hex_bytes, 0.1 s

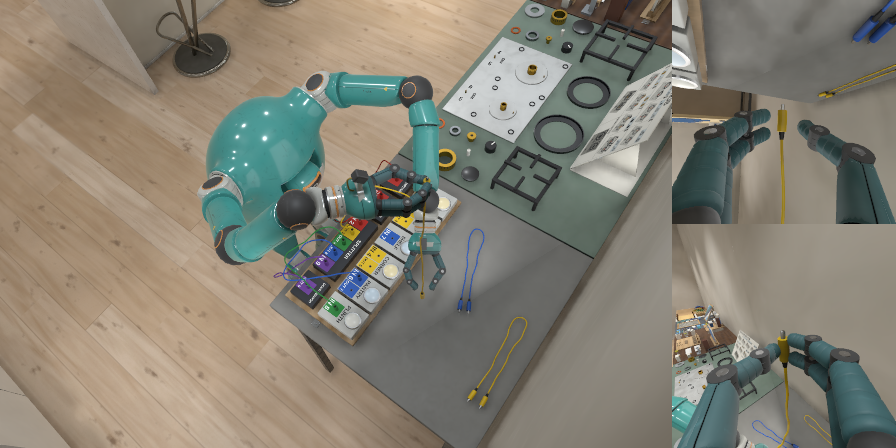R 49 806 509, 98 9 20, 20 -2 -98, 6, tips 0 -12 145, 12 11 146, -12 12 146. L 64 1349 526, -9 54 -84, 99 -5 -14, 29, tips 0 24 145, 12 -23 146, -12 -22 146. Base. Camera 1475, -12 87 48, 99 13 0

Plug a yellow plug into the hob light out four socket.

800800800800800800FFF8008008008008008008008008007C180384A800800800CF08007C07F38008497ED80084A7ED800800800
